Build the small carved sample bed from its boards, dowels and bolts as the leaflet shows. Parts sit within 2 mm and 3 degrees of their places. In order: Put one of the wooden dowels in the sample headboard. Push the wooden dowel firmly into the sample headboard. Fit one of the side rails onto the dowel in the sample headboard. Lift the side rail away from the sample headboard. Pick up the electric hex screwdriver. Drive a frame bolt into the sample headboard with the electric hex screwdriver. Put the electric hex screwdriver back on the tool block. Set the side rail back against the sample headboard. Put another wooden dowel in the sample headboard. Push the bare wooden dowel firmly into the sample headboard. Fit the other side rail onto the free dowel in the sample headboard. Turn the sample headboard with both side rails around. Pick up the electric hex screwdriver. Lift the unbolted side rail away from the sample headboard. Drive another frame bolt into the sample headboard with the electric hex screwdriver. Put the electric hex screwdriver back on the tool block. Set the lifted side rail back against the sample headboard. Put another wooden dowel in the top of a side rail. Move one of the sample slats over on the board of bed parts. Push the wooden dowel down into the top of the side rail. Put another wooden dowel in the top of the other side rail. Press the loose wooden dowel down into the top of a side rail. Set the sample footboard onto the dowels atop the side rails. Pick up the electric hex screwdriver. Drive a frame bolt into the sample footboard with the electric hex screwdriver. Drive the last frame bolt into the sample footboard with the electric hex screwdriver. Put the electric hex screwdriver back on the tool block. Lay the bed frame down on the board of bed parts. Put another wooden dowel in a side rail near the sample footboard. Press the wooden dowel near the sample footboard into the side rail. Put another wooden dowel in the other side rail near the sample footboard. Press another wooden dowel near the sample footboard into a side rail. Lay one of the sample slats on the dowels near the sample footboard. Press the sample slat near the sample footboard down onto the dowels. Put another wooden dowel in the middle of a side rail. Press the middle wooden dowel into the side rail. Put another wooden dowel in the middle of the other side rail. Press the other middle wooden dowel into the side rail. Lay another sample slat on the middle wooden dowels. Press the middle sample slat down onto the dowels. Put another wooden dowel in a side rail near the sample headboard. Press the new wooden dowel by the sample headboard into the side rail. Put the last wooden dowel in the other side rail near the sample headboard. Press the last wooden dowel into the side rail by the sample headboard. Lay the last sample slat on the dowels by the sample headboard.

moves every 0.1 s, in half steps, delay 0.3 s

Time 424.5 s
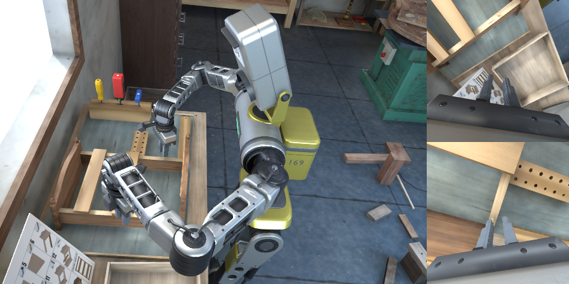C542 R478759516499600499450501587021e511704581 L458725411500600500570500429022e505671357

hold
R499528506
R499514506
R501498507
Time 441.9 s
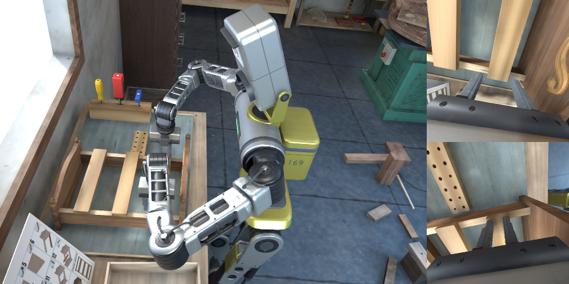C542 R479757513500600500600500500022e507701579 L479753443500600500600500500063e493696373

L501500502500500500460
L498500501500500500476
hold
L500502500
R502506499 L500510500
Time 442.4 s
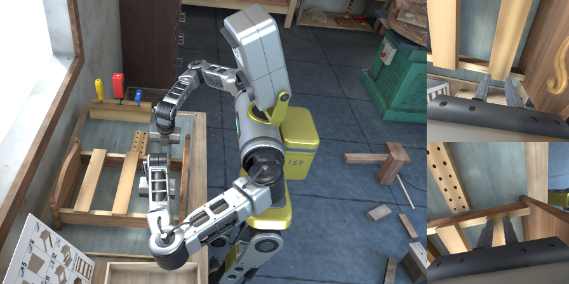C542 R479757513500600500600500500022e507701579 L479753444500600500600500500022e493696373

R502510499 L500520500e500500500
R502516499 L499528498e501504502
R502522499499500498500 L497530500
R502526499 L500530500
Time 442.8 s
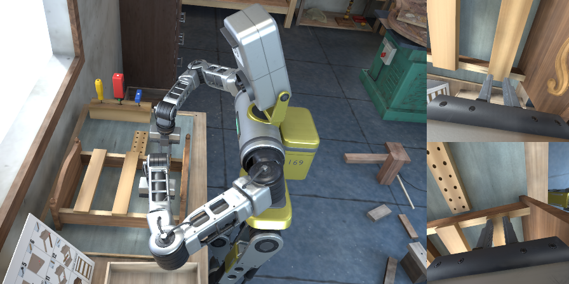C542 R479758513500600500600500500022e507701579 L479755444500600500600500500022e493696373

R502530499 L500530500
R500534500 L500532500
R500536500 L500534500
hold
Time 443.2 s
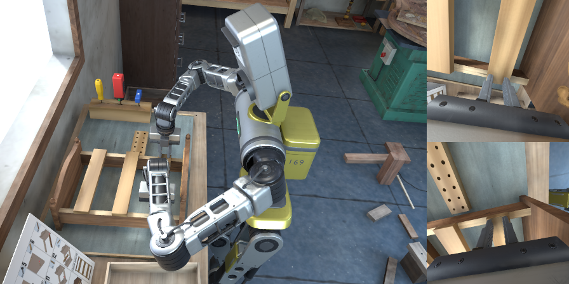C542 R479758513500600500600500500022e507702579 L479758443499600500600501500022e494698373

hold
R500526500 L500524500
R500512500 L500510500
R501486502 L500486500
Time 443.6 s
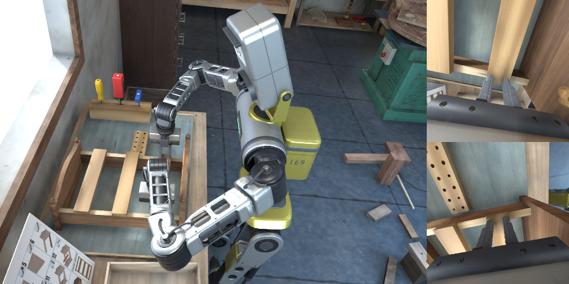C542 R479758513500600500600500500022e507702579 L479759443500600500600500500022e494698373

R501458504e498474510 L500458497500504500500
R504428515 L501432482501516502500
R508414529 L504424463501532502500
R510410548 L506424441500554500500
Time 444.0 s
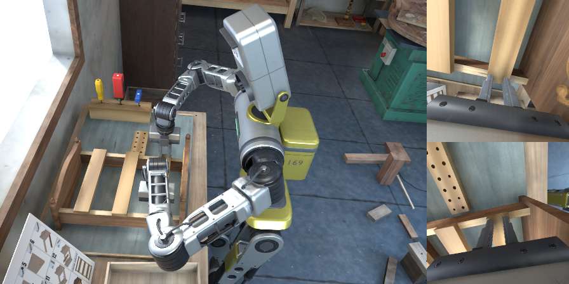C542 R479754513500600500600500500022e507700580 L479754443500600500600500498022e493696373

R514408566500500500500 L510426420499574498500
R517408576 L511426409500586500500
R517408579 L512426403500590500500
R516414574 L511426402500592500500
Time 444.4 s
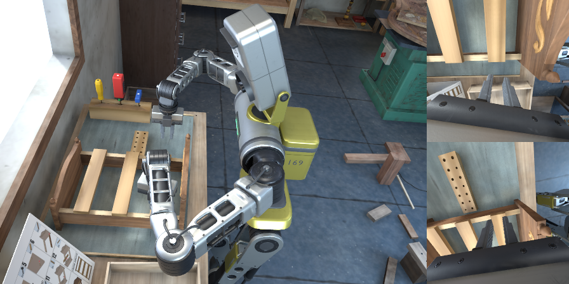C542 R482734524500600499600500500022e514689588 L480737431500600500592500460022e500686361

R513424567 L511428402497592500500
R509444549 L510434407497586500500
R508464532 L509440418500576500500
R504482515 L505456439500558500500
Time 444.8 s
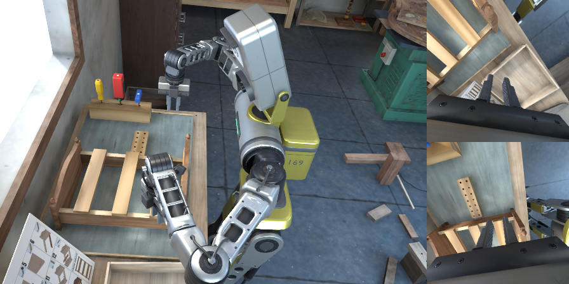C542 R485713541500600499600500500022e528680595 L484719406500600500538500407022e519678347

L504472461499538498500
R498502501 L501488482499520498500
R498502501500502500500
hold
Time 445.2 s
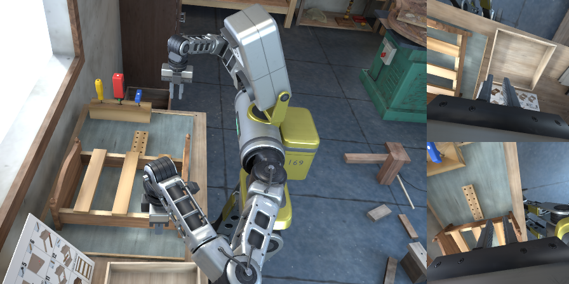C542 R486710544500600500600500500022e531678596 L485710394500600500500500400022e530676342

hold
R500502500500500500540 L500502500500500500540
R500502500500500500540 L500500500500500500540
R500500500500500500540 L500500500500498500540
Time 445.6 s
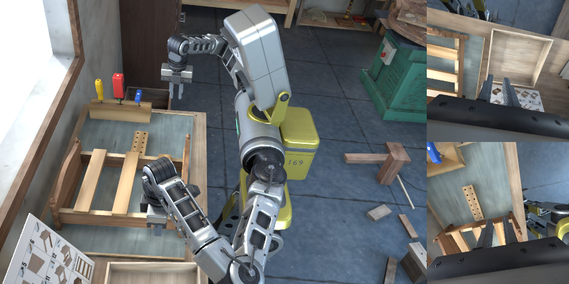C542 R486710544500600499600500499022e531678596 L485710394500600500499500400022e530676342

R500500500500500500540 L500500500500498500540
R500500500500500500540 L500500500500500500540
R500500500500500500515
hold
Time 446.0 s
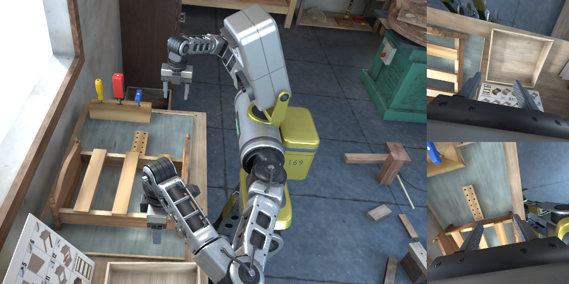C542 R486710544500600499600500499095e531678596 L485710394500600500500500400098e530676342

hold
hold
hold
hold
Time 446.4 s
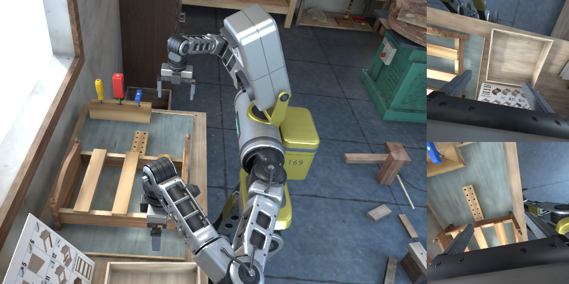C542 R486710544500600499600500499110e531678596 L485710394500600500499500400109e530676342

hold
hold
hold
hold
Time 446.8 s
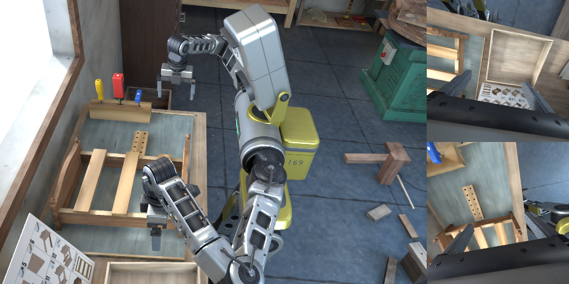C542 R486710544500600499600500499110e531678596 L485710394500600500499500400109e530676342

hold
hold
hold
hold
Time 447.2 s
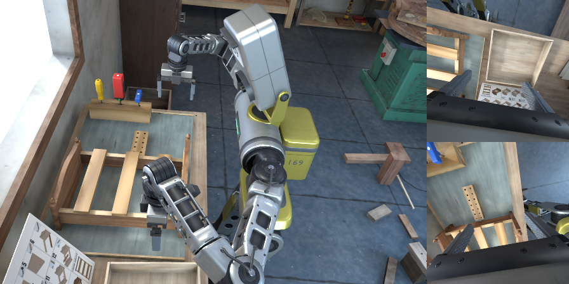C542 R486710544500600499600500499110e531678596 L485710394500600500499500400109e530676342

done
